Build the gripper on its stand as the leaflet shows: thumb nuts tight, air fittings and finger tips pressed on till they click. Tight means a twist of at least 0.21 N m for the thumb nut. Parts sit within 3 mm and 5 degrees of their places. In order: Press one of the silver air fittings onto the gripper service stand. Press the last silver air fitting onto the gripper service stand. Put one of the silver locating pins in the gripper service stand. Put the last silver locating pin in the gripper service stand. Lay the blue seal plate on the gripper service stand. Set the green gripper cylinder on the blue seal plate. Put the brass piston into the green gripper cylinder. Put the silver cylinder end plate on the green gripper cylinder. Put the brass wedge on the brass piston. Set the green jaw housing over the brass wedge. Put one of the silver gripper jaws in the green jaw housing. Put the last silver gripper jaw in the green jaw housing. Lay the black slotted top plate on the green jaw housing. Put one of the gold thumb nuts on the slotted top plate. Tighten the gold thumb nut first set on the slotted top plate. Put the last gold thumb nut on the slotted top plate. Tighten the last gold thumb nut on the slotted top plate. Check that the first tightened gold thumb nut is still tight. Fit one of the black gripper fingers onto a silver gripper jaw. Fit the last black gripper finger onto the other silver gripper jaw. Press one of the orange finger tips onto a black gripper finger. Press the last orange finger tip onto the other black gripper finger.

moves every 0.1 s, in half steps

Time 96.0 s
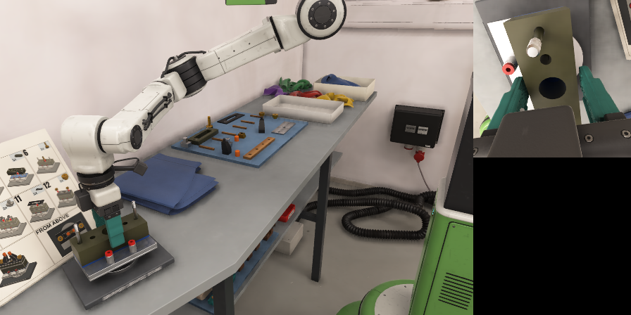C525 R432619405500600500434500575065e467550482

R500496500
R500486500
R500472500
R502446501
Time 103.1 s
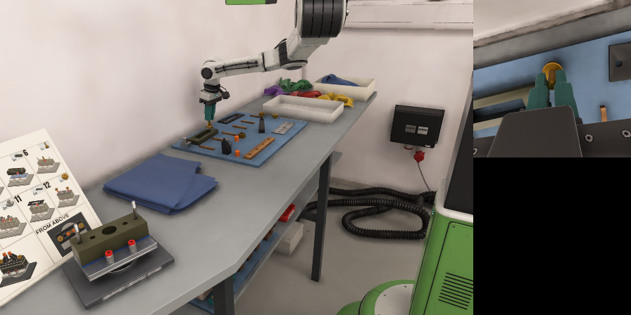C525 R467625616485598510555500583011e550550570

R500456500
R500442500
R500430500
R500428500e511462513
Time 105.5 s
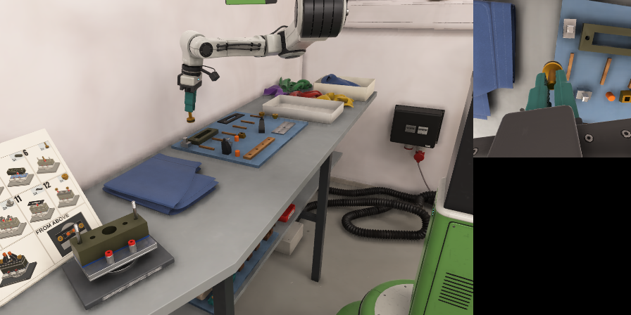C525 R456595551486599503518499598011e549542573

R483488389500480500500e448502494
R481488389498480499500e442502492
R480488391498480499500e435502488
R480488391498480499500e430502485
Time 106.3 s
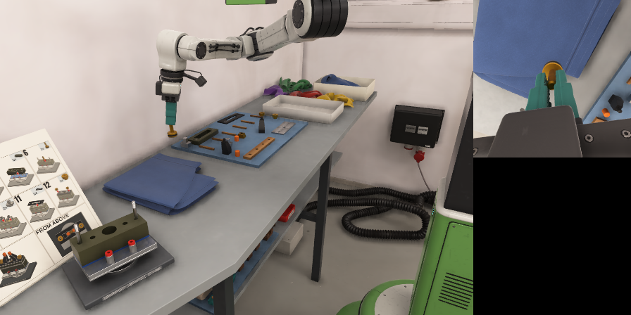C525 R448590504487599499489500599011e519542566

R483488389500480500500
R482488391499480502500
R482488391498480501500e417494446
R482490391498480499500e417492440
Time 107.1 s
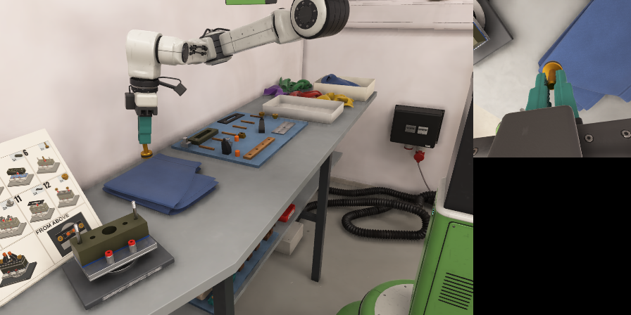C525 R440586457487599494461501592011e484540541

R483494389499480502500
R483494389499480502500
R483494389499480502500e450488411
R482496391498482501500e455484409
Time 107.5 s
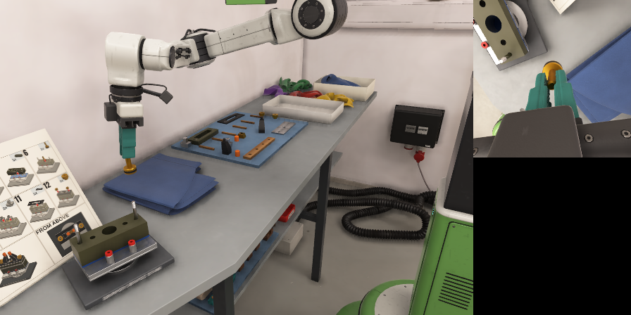C525 R436586433487599492448500585011e472539522

R482498391497482503500e461484408
R482500391499480504500
R483510396499480502500
R484522406499484502500
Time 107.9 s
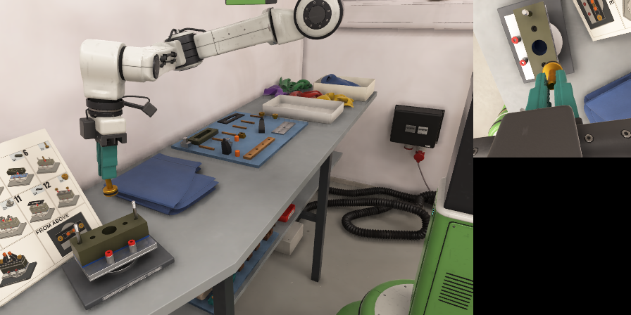C525 R433587411488599490437500577011e465536501

R490542439498490501500
R495556472499494502500
R498550493499498502500e506522493
R498534499e504512501
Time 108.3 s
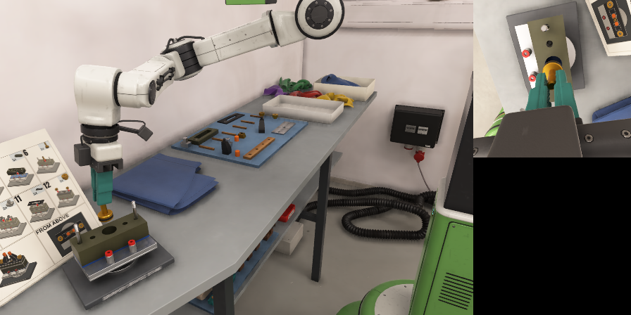C525 R432597404487599489434500575011e465541493

R499516502
hold
hold
hold
R501506502
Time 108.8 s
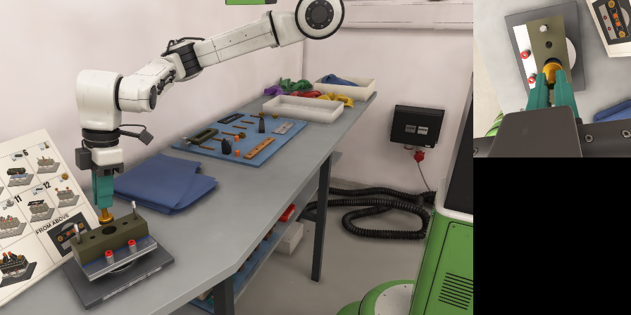C525 R432599405487599489434500575011e465542493

R501514502
R502516501
R502514501
R502514501
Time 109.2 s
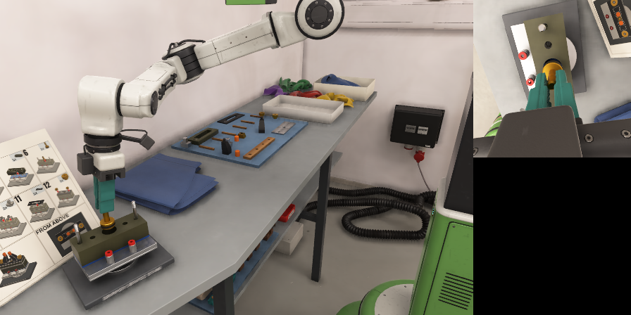C525 R432602405487599489434500575011e466543493

R500512500
R500512500
R502514501
R502520501
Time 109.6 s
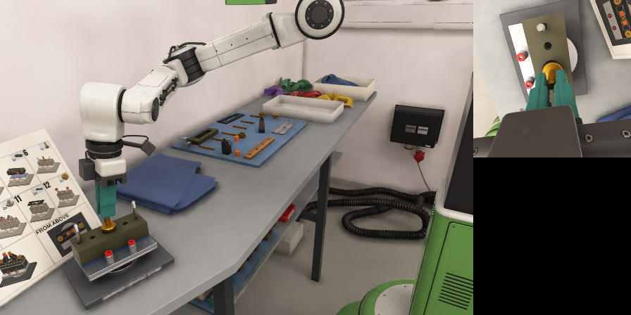C525 R432605405487598489434500575011e466545493

R500528500
R500532500500500500500
R502530501e504510499
R502524501
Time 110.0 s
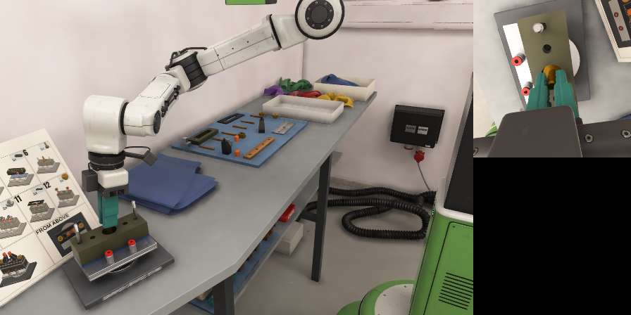C525 R432612405487598489434500575011e467548493

R500516500
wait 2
R502502501
R502500501500500500515
R502500501500500500510
hold
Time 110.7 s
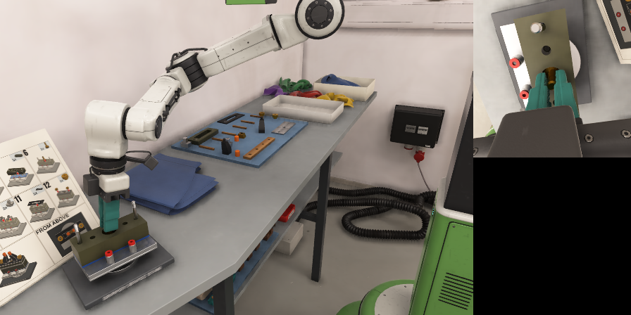C525 R432613405486598489434500575011e468549493

hold
hold
R500500500
R500496500
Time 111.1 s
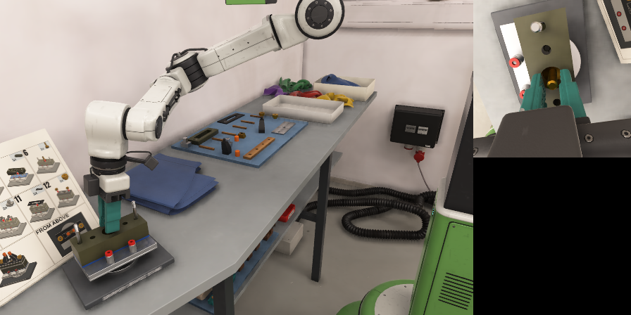C525 R432614405486598489434500575021e468549493

R500486500
R500470500
R500444500
R501426504e487462511
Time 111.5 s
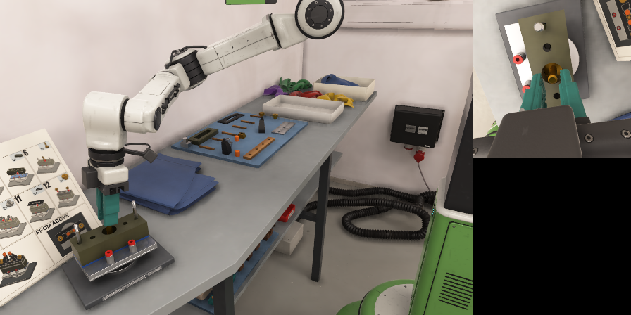C525 R432607405486598488434500575021e467547493

R511430526501498498500e491464531
R522448554501498498540e501478556
R531470581502496499540e512490582
R539488600502496499540e523500596
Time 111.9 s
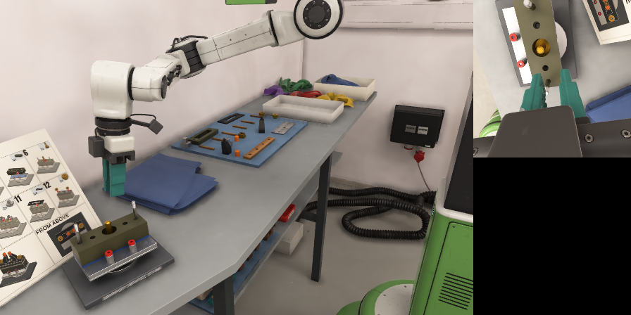C525 R436596415487599489433500574021e467541505

R543498607502496499540e534506603
R545504608503494497540e542508603
R545506608503494497535e549504601
R544506610503496497500e556502598
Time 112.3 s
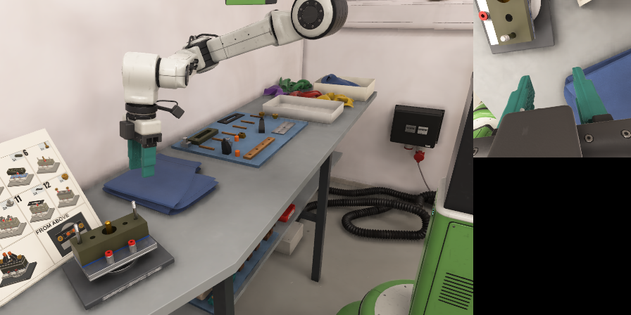C525 R445596438488599490430499571054e476542527

R545506608502496499500e563500596
R545508608502494499500e569498594
R545510608503494497500e575492589
R545510608503496497500
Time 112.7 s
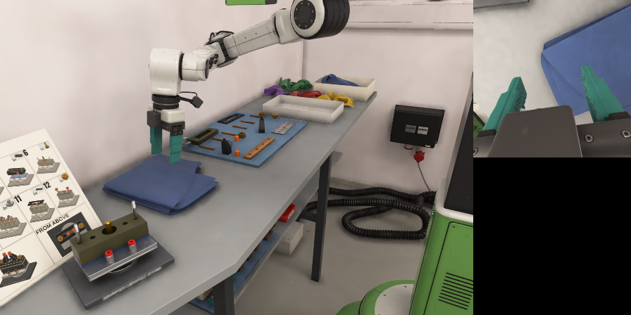C525 R455597461490599491427499569071e491542547

R545508608502496499500
R545508608502494499500
R545508606503494497500
R543508605503496497500e603474562
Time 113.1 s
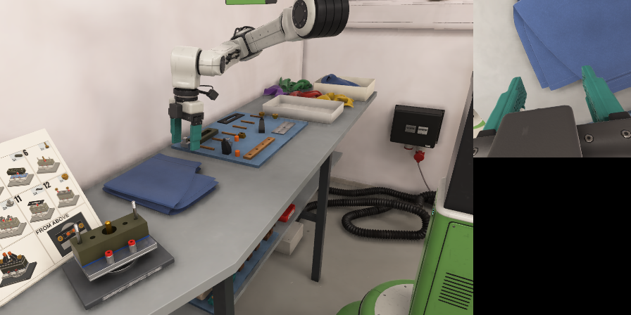C525 R464599484491599492425499566071e512540563

R543508607502496499500e607468555
R545508608502496499500
R547510606503496497500
R548508605503494497500
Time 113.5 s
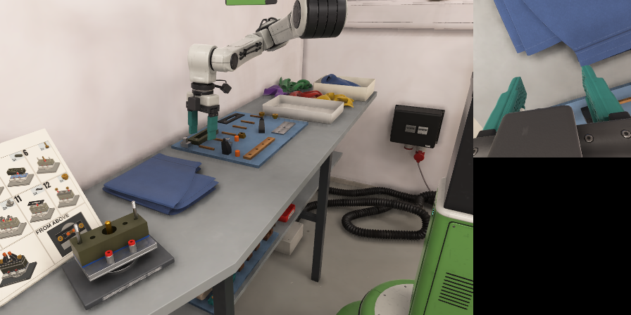C525 R474601507493600493423499564071e536534574

R551508601502494499500
R555508600502496499500e611462512
R558508599502496499500e607458505
R560508598502496499500
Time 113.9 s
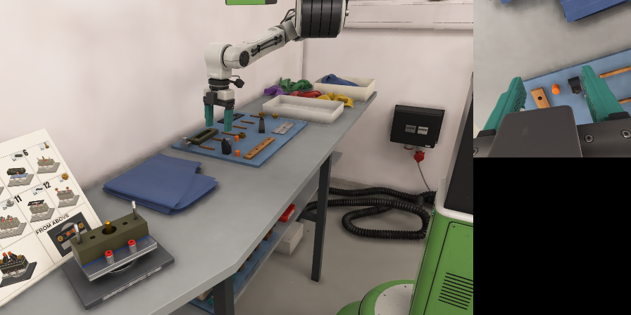C525 R486603528494600494420499560071e560526576

R565508597502496499500
R568508593502494499500
R570508592503494497500
R571508590503496497500
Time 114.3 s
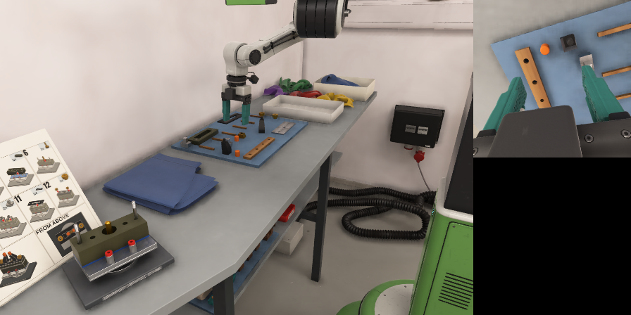C525 R500605548495600496418499557071e581518573

R571508590502496499500e571460476
R572508591502496499500e565462474
R572508591502496499500
R571508590502496499500
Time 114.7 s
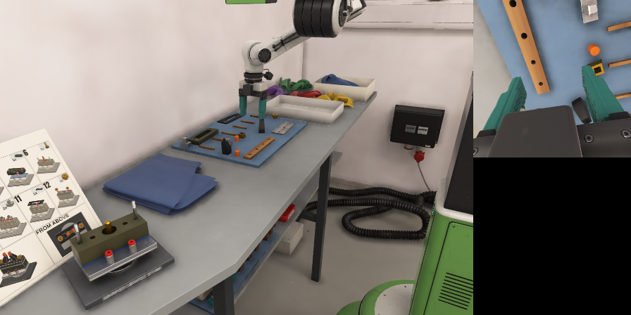C525 R515607568497600497416499555071e595511568

R570508592502494499500
R572508591503494497500
R572508591
R571508590502496499500e520488487
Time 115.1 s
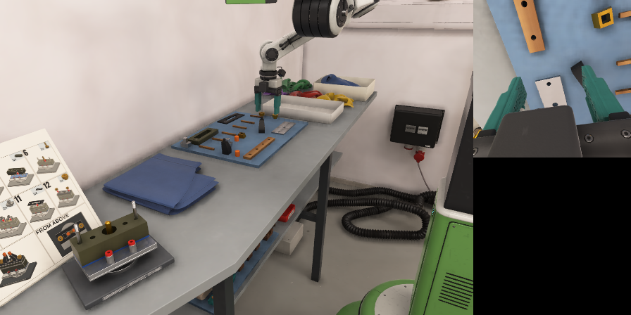C525 R531609587498600498414499551071e603508563

R571508590502494499500e513492491
R571510588503494497500e508500494
R564516582e505510497
R555520571502496499500
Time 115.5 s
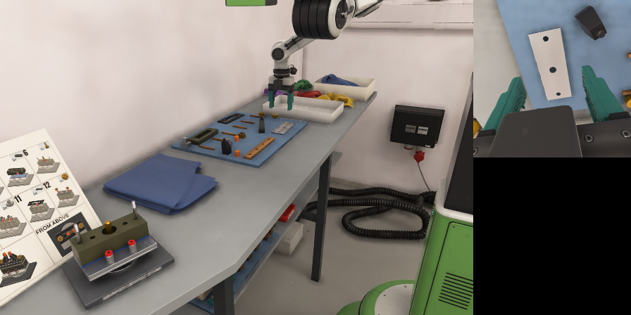C525 R546611606499600499412500548071e605508562

R537524548
R520526524
R506516508
hold
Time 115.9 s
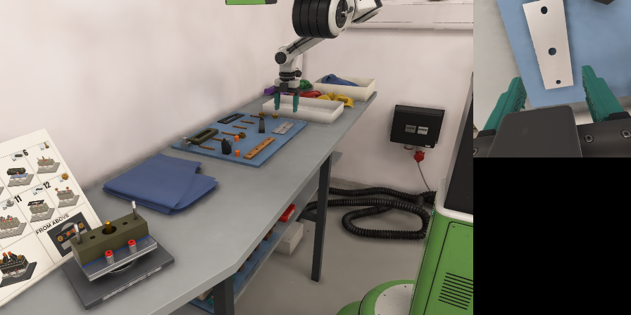C525 R551616613500600500412500547071e605512562

hold
R499510498
R497524497
R494548492
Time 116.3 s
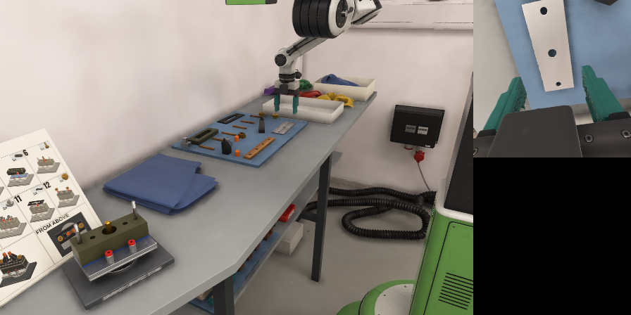C525 R551619612500600500412500547071e604514562

R491564489e483542510
R492568492
R495558495
R499542498500500500500
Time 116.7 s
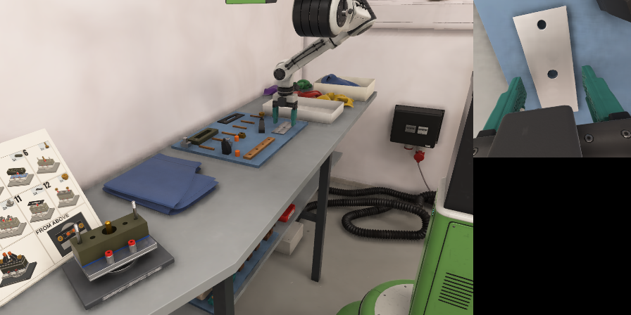C525 R549632611500600500412500547071e601523564

R498526499
hold
hold
hold
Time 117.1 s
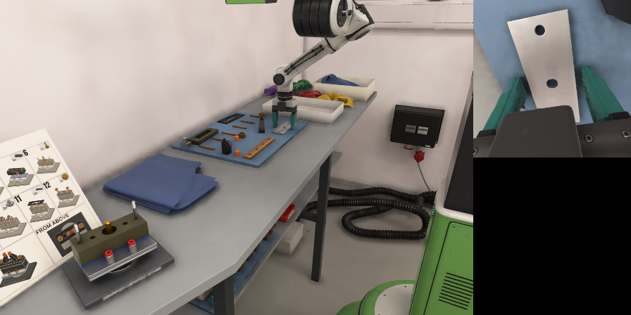C525 R549636611500600500412500547071e600526564

R500500500500500500460
R500500500500500500460
R500500500500500500460
R500500500500500500460
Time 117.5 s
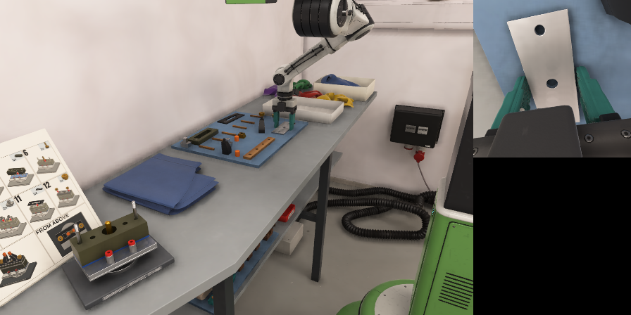C525 R549636611500600500412500547056e600526564

R500500500500500500460
R500500500500500500490
R500498500500500500490
R500488500500500500490
R500476500
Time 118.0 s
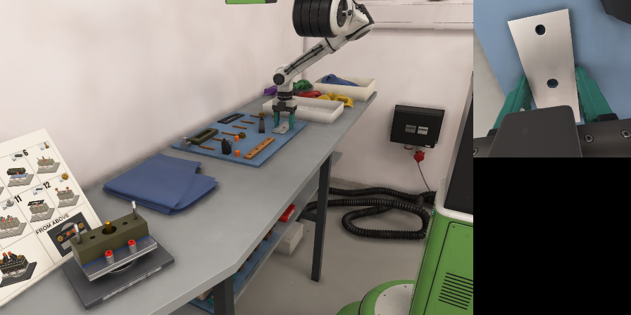C525 R549635611500600500412500547056e600525564

R502458501
R501442498
R500428500e514446495
R500428500e511442497
